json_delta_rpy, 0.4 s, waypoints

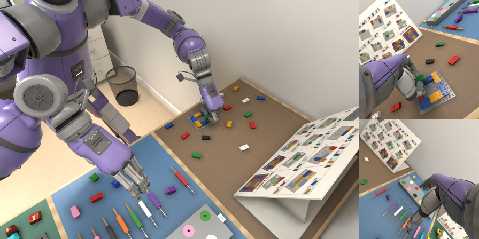R 419 -206 225, 0 0 -100, 100 0 0, 96, tips 15 -12 123, 21 106 124, 4 106 125, -13 107 122. L 444 199 26, 0 0 -100, -88 48 0, 4, tips 18 -33 107, 19 -59 109, 7 -44 63, -10 -42 56. Base. Camera 658 -331 655, -37 55 -75, 85 52 -4

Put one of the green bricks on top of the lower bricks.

{"right": {"position": {"x": 0.0, "y": 0.1, "z": 0.0}}, "left": {"position": {"x": -0.5, "y": -0.1, "z": -11.6}, "rotation": {"roll": 0.1, "pitch": -0.4, "yaw": 0.5}, "grip": 0.00, "thumb": {"thumb_x": 0.0, "thumb_y": -6.4, "thumb_z": -3.5}, "index": {"index_x": 0.9, "index_y": 9.1, "index_z": -4.6}, "middle": {"middle_x": 0.0, "middle_y": -0.8, "middle_z": -0.5}, "ring": {"ring_x": 0.0, "ring_y": -0.7, "ring_z": -0.7}}, "base": {"forward": 0.1, "left": 0.0, "turn_left": 0.0}}
